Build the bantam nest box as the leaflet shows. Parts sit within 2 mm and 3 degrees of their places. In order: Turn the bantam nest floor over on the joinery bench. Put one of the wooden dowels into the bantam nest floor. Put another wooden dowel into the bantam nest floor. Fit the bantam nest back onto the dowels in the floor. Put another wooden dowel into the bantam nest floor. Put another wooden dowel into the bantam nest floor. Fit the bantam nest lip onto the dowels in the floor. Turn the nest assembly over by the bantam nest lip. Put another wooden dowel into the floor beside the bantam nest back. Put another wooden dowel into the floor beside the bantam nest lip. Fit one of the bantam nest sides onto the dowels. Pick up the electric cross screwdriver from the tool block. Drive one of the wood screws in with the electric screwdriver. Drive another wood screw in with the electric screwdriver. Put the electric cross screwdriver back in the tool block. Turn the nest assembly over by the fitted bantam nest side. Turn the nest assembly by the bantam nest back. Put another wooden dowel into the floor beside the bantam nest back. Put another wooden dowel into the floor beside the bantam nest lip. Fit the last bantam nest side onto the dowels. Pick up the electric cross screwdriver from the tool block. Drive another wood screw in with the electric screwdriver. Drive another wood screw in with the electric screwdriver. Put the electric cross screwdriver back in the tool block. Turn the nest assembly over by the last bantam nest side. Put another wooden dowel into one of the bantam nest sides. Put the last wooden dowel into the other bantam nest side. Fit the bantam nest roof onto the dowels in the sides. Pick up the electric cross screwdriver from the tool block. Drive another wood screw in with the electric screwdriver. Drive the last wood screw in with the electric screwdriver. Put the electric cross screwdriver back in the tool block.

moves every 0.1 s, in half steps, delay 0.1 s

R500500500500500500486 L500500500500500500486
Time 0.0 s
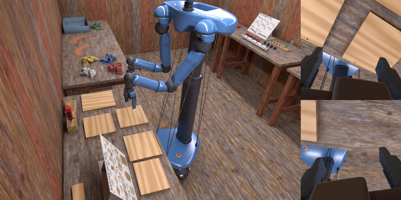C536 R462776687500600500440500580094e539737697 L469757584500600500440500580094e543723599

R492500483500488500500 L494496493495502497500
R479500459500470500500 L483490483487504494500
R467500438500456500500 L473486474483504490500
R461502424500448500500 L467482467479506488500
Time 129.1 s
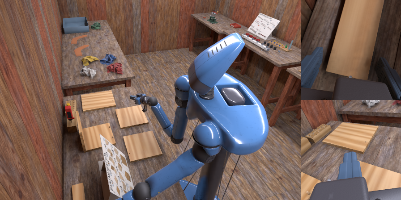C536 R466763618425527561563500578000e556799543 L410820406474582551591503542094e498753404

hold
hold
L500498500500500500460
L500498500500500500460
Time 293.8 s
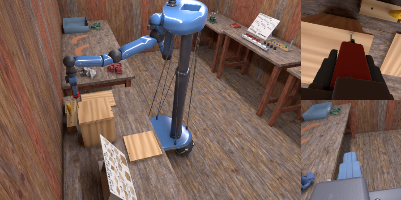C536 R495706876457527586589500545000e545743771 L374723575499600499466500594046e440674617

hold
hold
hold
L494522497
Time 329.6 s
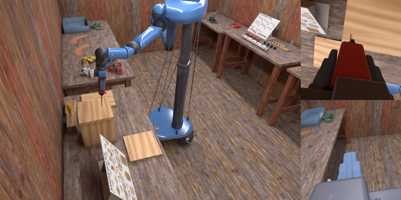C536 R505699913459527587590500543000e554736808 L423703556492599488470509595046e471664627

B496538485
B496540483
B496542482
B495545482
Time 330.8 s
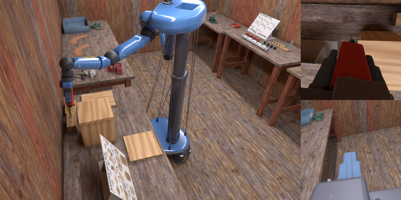C536 R515699866473527593596500528000e548736754 L379704525490599490486509599046e438664589

B497521492
B498516494
B499510496
hold
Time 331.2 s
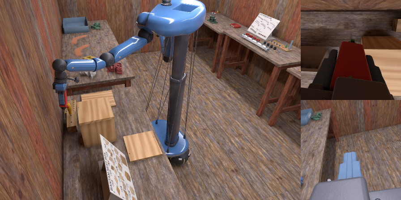C536 R516698859475526593597500526000e546736747 L373704521490599490487509599046e433664584

hold
hold
hold
hold
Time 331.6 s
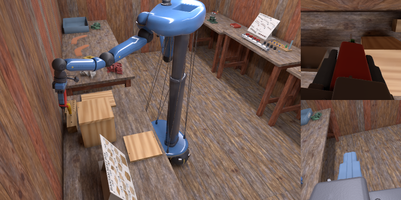C536 R517699860475527593597500526000e546736747 L373703522490599489487509599046e433664584

hold
hold
hold
hold
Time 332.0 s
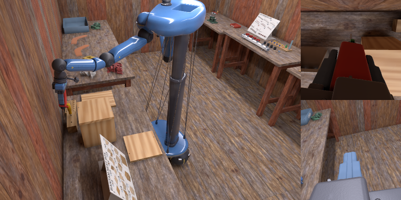C536 R516699859475526593597500526000e546736747 L373704521490599490487509599046e433664584

hold
R503502503 L503496503
R501508502e500508500 L501504502e500508500
R502520499e500522500 L502518499e500520500
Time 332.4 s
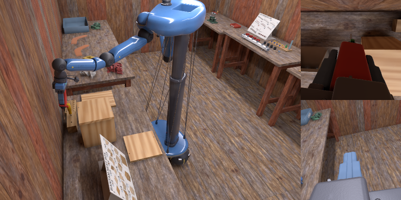C536 R517700860475527593597500526000e546737747 L373704522490599490487509599046e433664584

R500532500e500534500 L500532500e500532500
R500542500e500540497 L500542500e500540500
R501552502e502542490 L501550502e501546502
R501550502e502540493 L501544502e500544500
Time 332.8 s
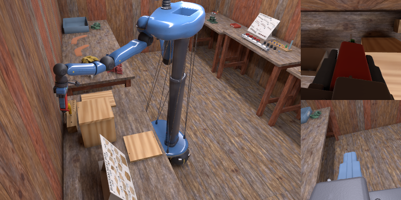C536 R516709859475527593597500526000e547745746 L373714522490599490487509599046e433673584

R501540502e500540500 L501534502e500538500
R501538502e498540501 L501532502e500538500
R501540502e500540500 L501536502e500538500
R500540500e500540500 L501536502e500538500
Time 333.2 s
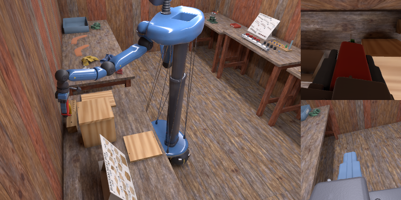C536 R516718860475526593597500526000e547754746 L373723522490599490487509599046e433682584

R500538500e500540500 L500534500e500538500
R503538500e500540500 L500536500e500538500
R503538500e500540500 L503536500e500538500
R501538502e498540501 L503534500e500538500
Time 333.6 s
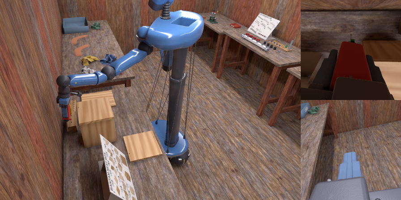C536 R517726859475527593597500526000e547761746 L373731522490599490487509599046e433689584

R501538502e500540503 L501532502e500538500
R501532502e498540507 L501528502e499534498
R501520502e498532510 L501516502e499524498
hold
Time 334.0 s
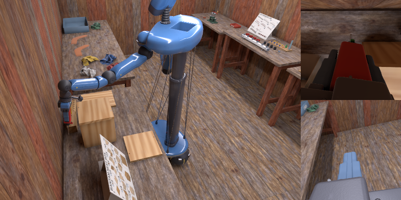C536 R517734859475527593597500526000e547770746 L373739522490599490487509599046e433697584

hold
hold
hold
hold
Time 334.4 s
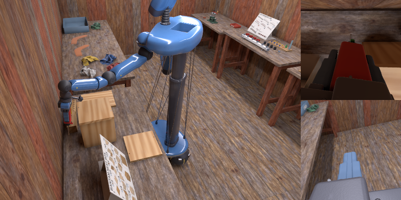C536 R517734859475527593597500526000e546771747 L373739522490599490487509599046e433699584

L491510526502498499500
L482520555503496497500
L472528577503494497500
L468532588503492497500
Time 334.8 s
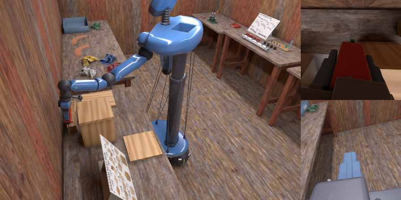C536 R517734859475527593597500526000e546771747 L370742530491599491485508599046e432704587

L466536598505492496500
L465538604506492495500
L462540606506490495500
L462540606506490498500
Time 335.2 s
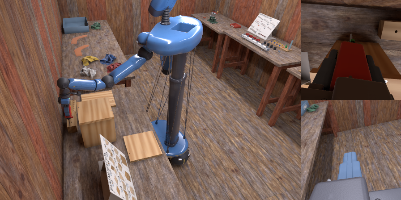C536 R517734860475527593597500526000e546771747 L362751552495600494479505598046e428715598

L462538606506492498500
L464538602505492496500
L468534591505492496500
L473528579506494498500
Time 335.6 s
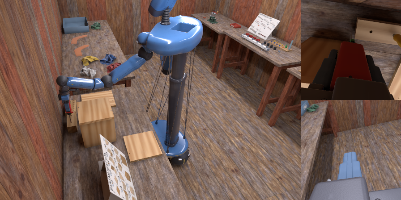C536 R516734860475527593597500526000e546771747 L353761577499600497472502596046e423723612

L480520562504494499500
L485516547502496499500
L492508525502498499500
L498500507
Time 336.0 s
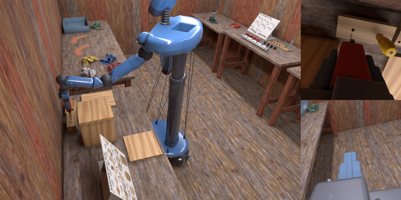C536 R517734860475527593597500526000e546771747 L349765588500600500469501595046e421724617

hold
hold
L496502498
L489508496500502500500
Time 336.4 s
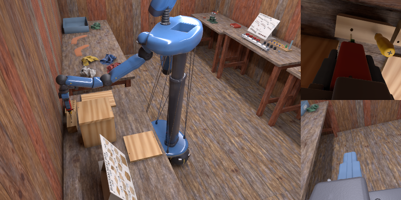C536 R517734859475527593597500526000e546771747 L349766587500600500469500595046e421723617

R500500500 L492512497
L496516498
L499518498
L500518500
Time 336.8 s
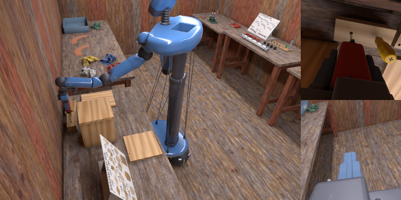C536 R516734859475527593597500526000e546771747 L347769587500600500470500595046e420722617

L500518500
L500516500
L501508502
hold
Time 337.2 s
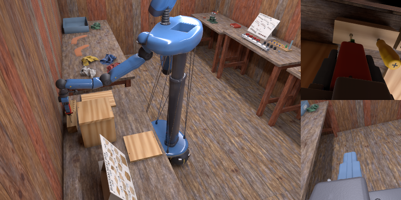C536 R516734859475527593597500526000e546771747 L347774587500600500470500595046e421722617

hold
L502496499
hold
hold
L500518500
